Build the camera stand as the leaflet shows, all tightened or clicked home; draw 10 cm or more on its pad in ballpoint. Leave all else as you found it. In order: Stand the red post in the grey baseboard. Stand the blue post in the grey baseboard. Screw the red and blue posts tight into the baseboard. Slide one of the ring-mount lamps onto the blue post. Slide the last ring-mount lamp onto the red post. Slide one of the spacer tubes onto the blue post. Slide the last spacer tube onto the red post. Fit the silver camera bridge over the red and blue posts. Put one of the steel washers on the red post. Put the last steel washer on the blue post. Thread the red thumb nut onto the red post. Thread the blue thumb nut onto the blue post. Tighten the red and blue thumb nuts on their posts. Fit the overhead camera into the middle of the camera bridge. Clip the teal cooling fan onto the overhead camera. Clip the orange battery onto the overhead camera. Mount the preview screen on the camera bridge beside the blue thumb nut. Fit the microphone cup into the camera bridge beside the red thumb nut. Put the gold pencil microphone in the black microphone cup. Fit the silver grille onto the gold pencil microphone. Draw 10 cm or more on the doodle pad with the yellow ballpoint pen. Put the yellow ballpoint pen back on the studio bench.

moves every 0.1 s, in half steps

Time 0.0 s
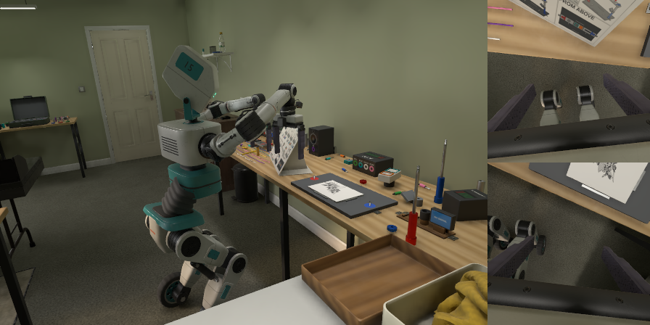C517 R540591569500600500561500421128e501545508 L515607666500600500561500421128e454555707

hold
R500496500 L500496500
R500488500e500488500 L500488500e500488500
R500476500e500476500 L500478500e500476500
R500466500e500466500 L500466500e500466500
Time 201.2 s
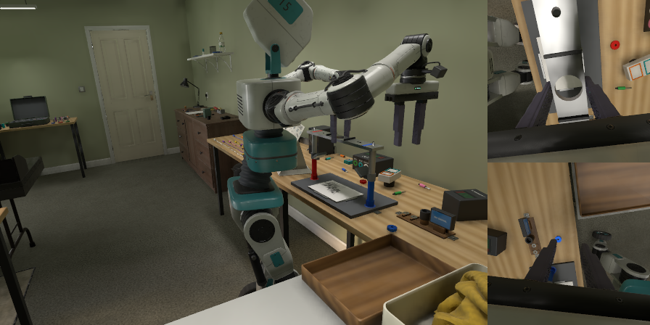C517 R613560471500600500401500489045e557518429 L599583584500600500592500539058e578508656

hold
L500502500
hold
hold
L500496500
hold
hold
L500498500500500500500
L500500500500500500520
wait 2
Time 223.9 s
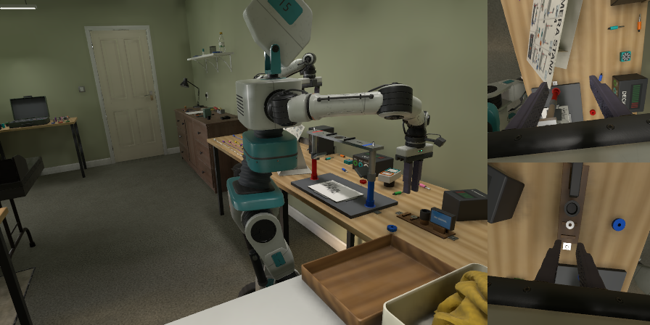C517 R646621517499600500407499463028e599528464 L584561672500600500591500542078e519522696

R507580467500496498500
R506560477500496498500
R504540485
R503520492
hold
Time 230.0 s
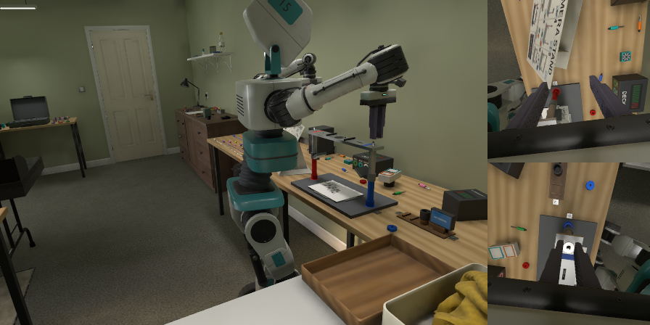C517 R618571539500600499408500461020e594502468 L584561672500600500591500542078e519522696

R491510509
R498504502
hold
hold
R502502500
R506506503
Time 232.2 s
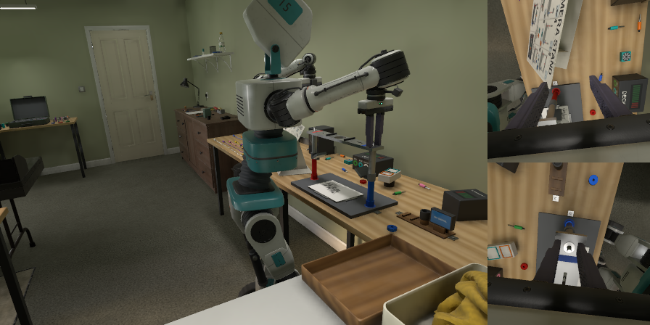C517 R618578541501600500408501461040e596505469 L584561672500600500591500542078e519522696

hold
hold
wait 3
R497488493 L510514487500500500480
R496472485e489484492 L520530475
R499468457e475486466 L533546461
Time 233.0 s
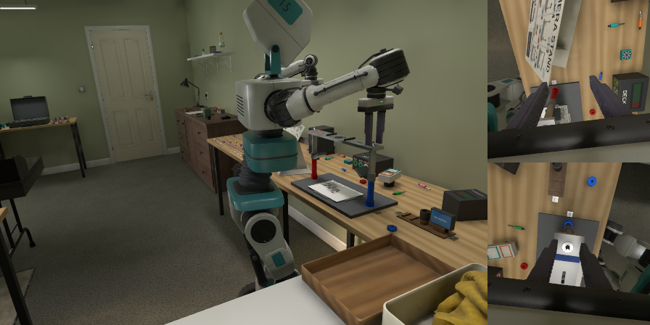C517 R618575539500600500408500461041e595504468 L586564669500600500591500542078e521522696

R497476427 L542560452
R496482408 L548566443
R497480404 L550568441
R497480404 L550570443498502498500
R497480404498500502500 L550570443
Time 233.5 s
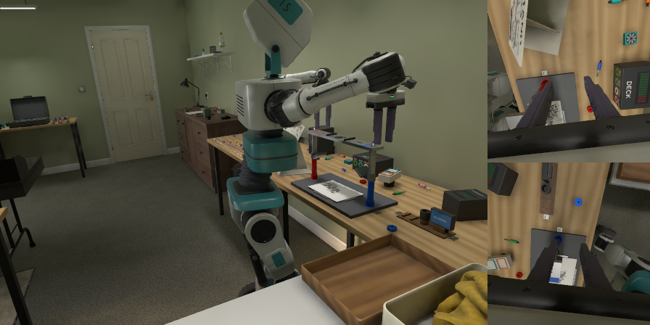C517 R617570518501600501408501461041e583508449 L597580656500600500591500542058e535523693

R495482402e446518445 L550570443
R495482402e443518448 L552568443500500500500
R495480404 L550568443
R497480404 L550570441500502498500
R498482409 L550570443e561518461
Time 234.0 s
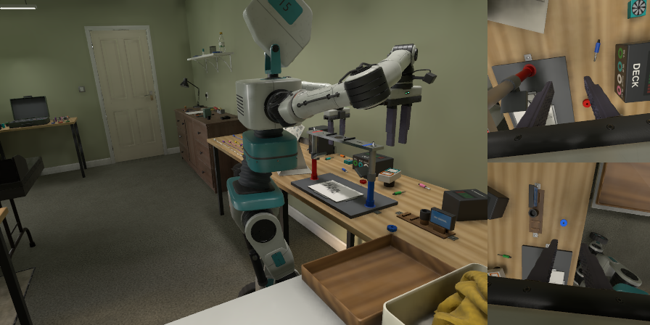C517 R616564489500600500408500461041e567515434 L612601638499600500591500541058e554527684

R497484417 L550568443
R496486435 L550568443
R499490455 L550570443
R499496480 L552568443
R501500494 L552568443498502498500
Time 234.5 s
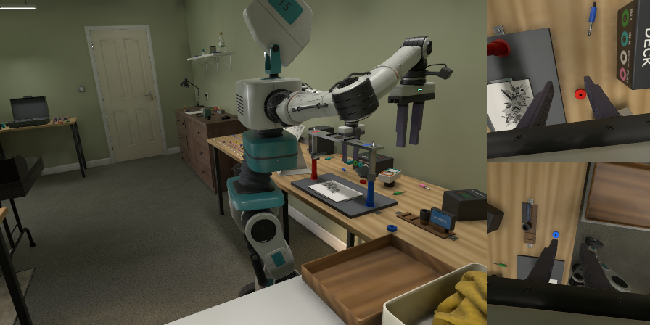C517 R615561474500600500408500461041e560519430 L626621623499600501592500540058e571535670

L547566445
L544562450
L535546461
L524532475
L514516488
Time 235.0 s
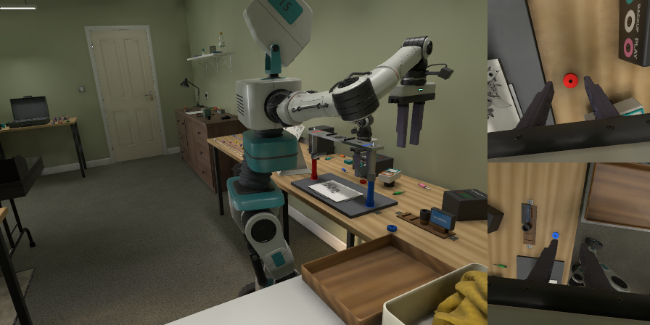C517 R615561474500600500408500461041e560519430 L636635610500600500592500540058e580545654

hold
hold
L500498502500500500500
hold
L500502500
L500512502
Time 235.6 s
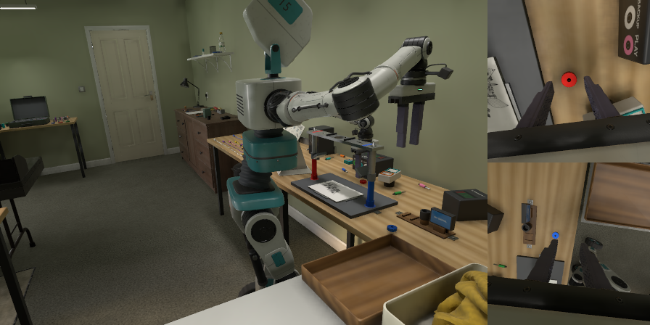C517 R615561474500600500408500461041e560519430 L637636610500600500592500539058e580545653

L500524502
L500530502
L500530500
L500524500
L500520500
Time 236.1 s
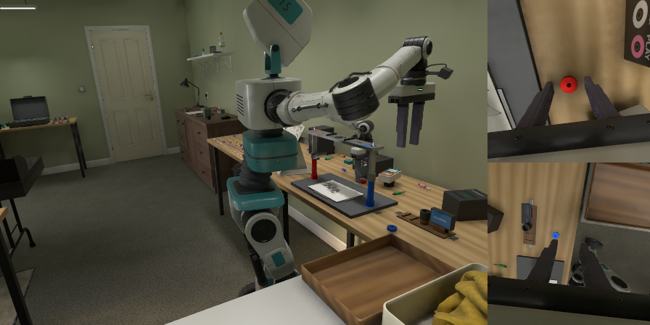C517 R615561474500600500408500461041e560519430 L637643610500600500592500539058e580549652

hold
L502504500
hold
L500500500
L500500500500500500460
L500500500500500500460
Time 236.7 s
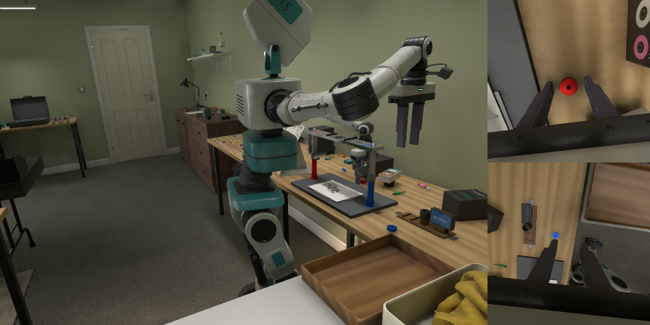C517 R615561474500600500408500461041e560519430 L637644611500600500592500539058e580550651

L500500500500500500460
L500500500500500500460
L500500500500500500469
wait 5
L500478500
L498456500
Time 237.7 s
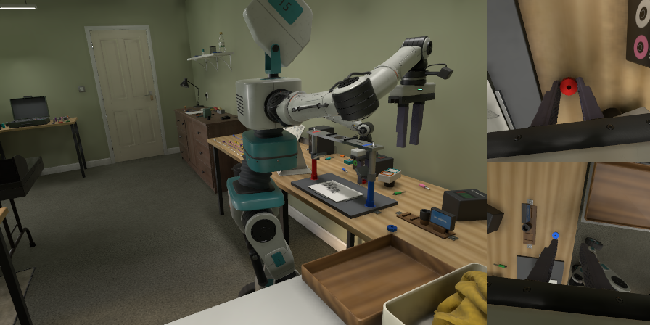C517 R615561474500600500408500461041e560519430 L637643610500600500592500539031e580549652

L493436503
L485424504
L481410507
L477402506e491442529
L474400508
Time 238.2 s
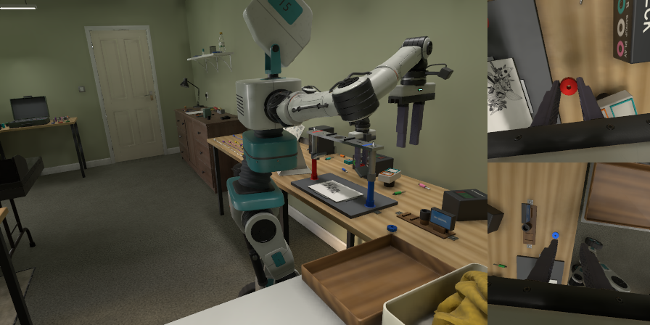C517 R615561474500600500408500461041e560520430 L633621612501600500592499539031e578536660

L474400508
L474398508
L474400508
L475400506
L475402506
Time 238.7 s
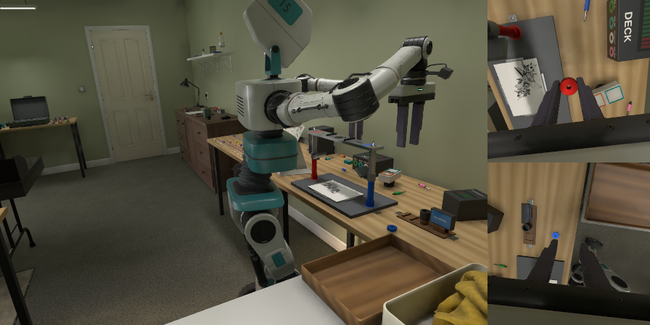C517 R615561474500600500408500461041e560520430 L626593614501600500592500539031e572523667

L470406509
L466412511
L455428515
L443446517e465470529
L428466523
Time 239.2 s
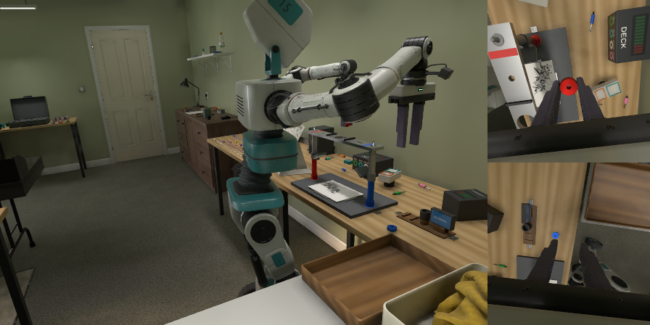C517 R615561474500600500408500461041e560520430 L615571617501600500592499539031e565513673

L415482527
L406492530
L402498529
L404500529
L411502526
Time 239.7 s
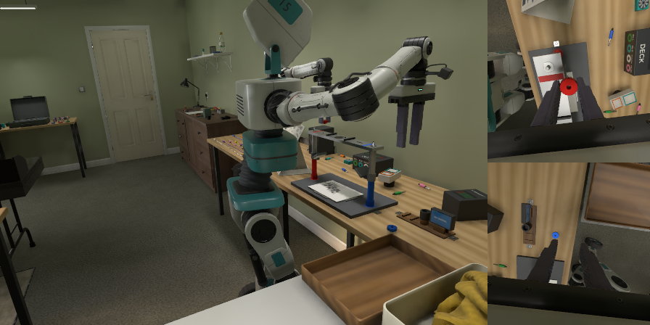C517 R615561474500600500408500461041e560519430 L590569625501600500592499539031e547514686

L438508519
L466514511500492502500
L487512504500454502500e487498504
L496506499500414502500e494488499
L500500498500396500500
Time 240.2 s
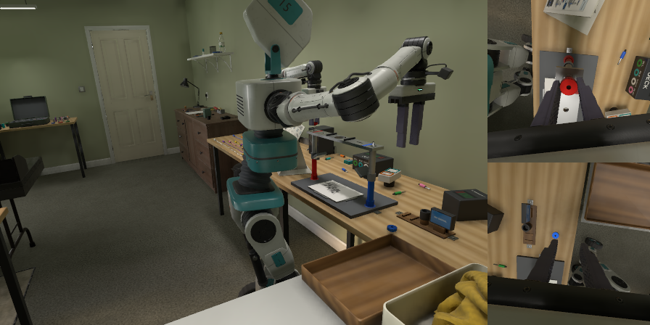C517 R615561474500600500408500461041e560519430 L580571628500600500580500560031e540515690

L502498500500394500500
L500500500500392500500
L500500500500392500500e494486499
L500500500500392500500
L500500500500392500500
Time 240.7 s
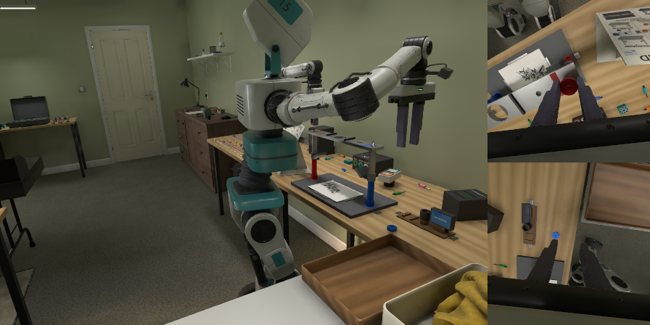C517 R615561474500600500408500461041e560519430 L580571628500600500481500598031e539512690

R500500500 L500500500500392500500
L500500500500400498500
L500500500500438500500e494488499
L500500500500478500500
hold
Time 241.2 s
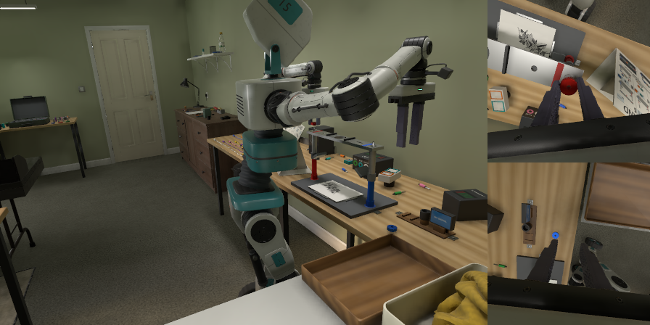C517 R615561474500600500408500461041e560519430 L580571628500600500423500564031e538510690

L500500500500500500500
hold
L500504500
L498508500
L498512500
L500512500
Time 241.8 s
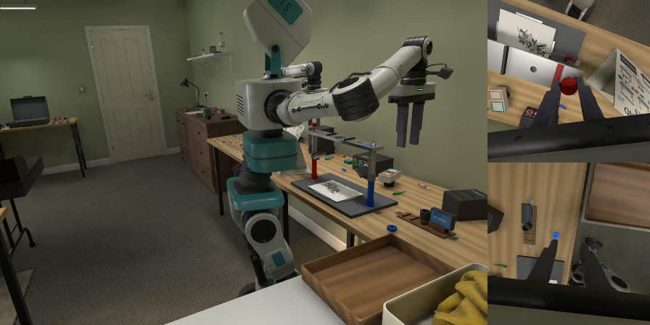C517 R615561474500600500408500461041e560519430 L580572628500600500423500564031e538511690

L500510500
L500510500
L500510500
L500510500
L500510500
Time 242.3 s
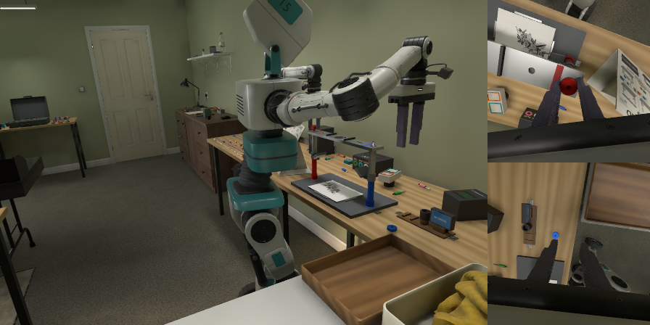C517 R615561474500600500408500461041e560519430 L580575628500600500423500564031e538512690

L500510500
L500506500
L500500500
hold
hold
hold
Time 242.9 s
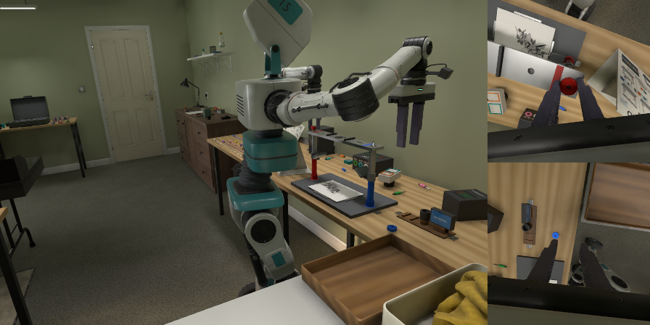C517 R615561474500600500408500461041e560519430 L580576628500600500423500564031e538513690

hold
hold
R501520506500500500516
R502544512
R505568519
R506586527
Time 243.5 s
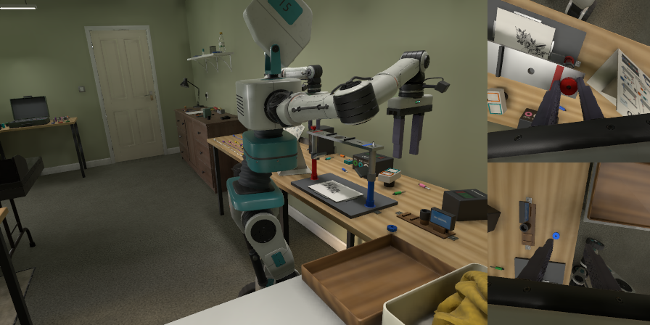C517 R616572477500600499408499461057e560521430 L580576628500600500423500564031e538513690

R505596529
R505600529
R505600529
R505600529e521506509
R505598529
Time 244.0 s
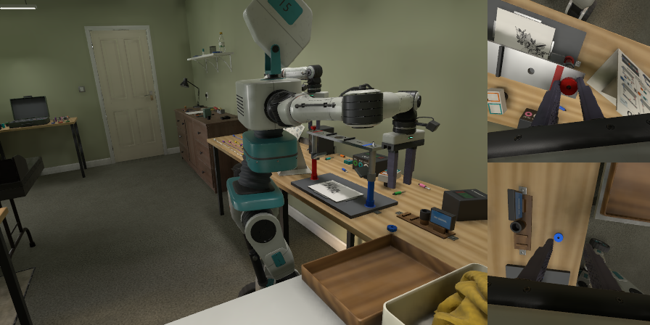C517 R618600485499600499408499461057e565525432 L580576628500600500423500564031e538513690

R507598530
R507600530
R505598529
R505594529
R506588527e538518526
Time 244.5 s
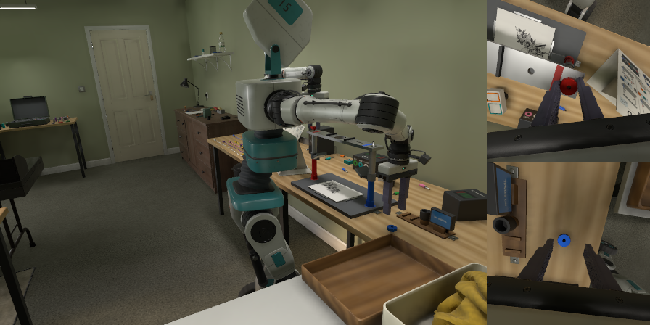C517 R619625493499600499408499461057e576530438 L580576628500600500423500564031e538513690

R505570521e534514526
R504546515502498498500
R501522506
hold
hold
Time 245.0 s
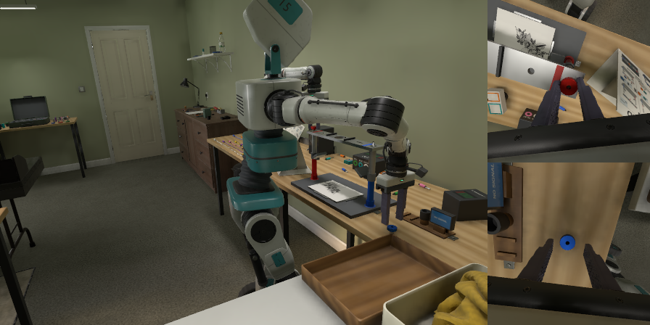C517 R620636496500600500408500460057e581532442 L580576628500600500423500564031e538512690

hold
hold
R502512502
R502526502
R502532500500502500500
R502530500
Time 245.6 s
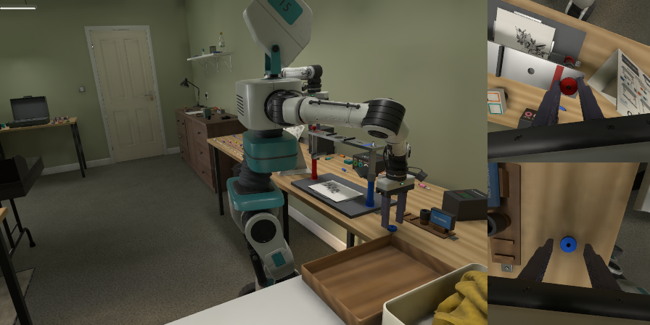C517 R620640496500600500408500461057e583534443 L580576628500600500423500564031e538512690

R502524500
R500520500
R500512500
hold
hold
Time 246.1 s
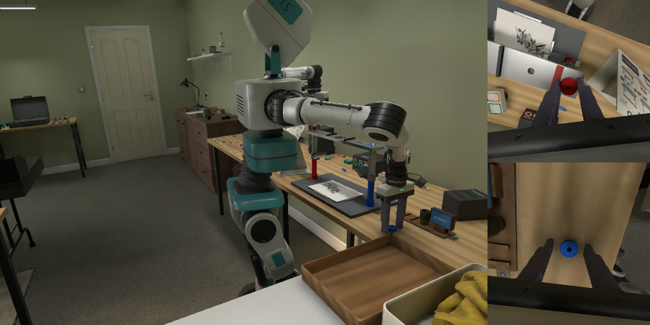C517 R620645496500600500408500461057e584536444 L580576628500600500423500564031e538512690

hold
R500498500498500500460
R500500500498500500460
R500500500500500500460
R500500500500500500460
R500500500500500500490
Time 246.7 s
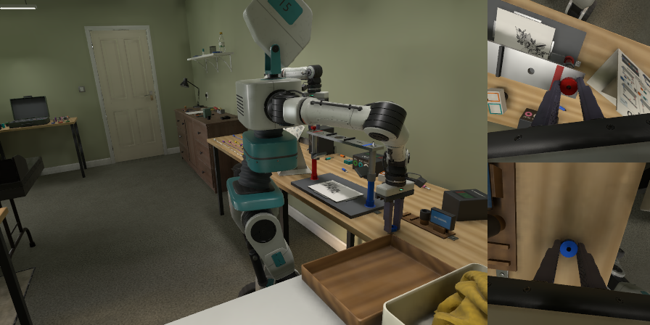C517 R620644496500600500408500461030e584536445 L580576628500600500423500564031e538512690

R500500500500500500490
R500500500500500500490
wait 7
R500480500
R500456500
R499436504
R500422512
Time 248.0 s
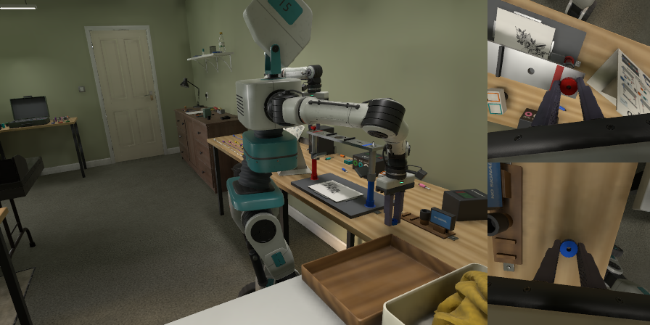C517 R620636497501600500408500461030e582533442 L580576628500600500423500564031e538512690

R499410516e489466492
R499402518e494460497
R499398520
R499398520
R497402520
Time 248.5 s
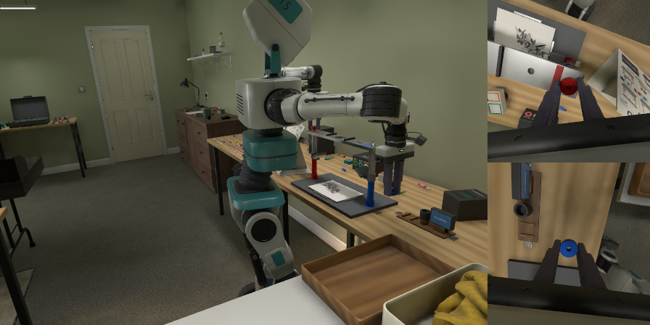C517 R620612501501600500408500461030e579524441 L580576628500600500423500564031e538512690

R499400520
R499398520e502464511
R499400520e504458515
R500406526e509460520
R499414532e514462525
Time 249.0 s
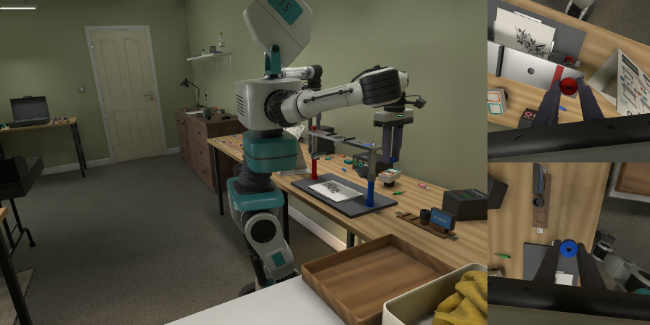C517 R620582508500600500408500461030e580514444 L580576628500600500423500564031e538513690

R499430546e521462534
R497448560
R496468576
R496484590
R495496596
